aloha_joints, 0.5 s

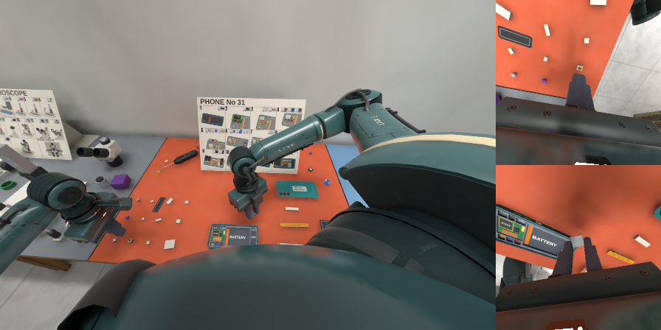R joints 77 53 -105 122 -100 78 64, 299 -202 57, -21 -2 -98, 12 -99 -1, 20. L joints 52 33 -60 98 59 -99 106, 456 154 79, 1 0 -100, -79 62 -1, 0. Torso joints 391. Base. Head -34 47. Camera 95 -45 558, 56 -39 -73, -56 -83 0
[0.901, 0.583, -1.050, 1.719, 1.038, -1.734, 1.849, 0.00, 1.342, 0.928, -1.839, 2.137, -1.740, 1.359, 1.113, 0.18, 0.391, 0.000, 0.000, 0.000, -0.599, 0.820]

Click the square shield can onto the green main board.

[0.900, 0.583, -1.051, 1.718, 1.038, -1.732, 1.849, 0.00, 1.342, 0.603, -1.823, 2.013, -1.736, 1.430, 0.940, 0.17, 0.391, 0.000, 0.000, 0.000, -0.597, 0.820]
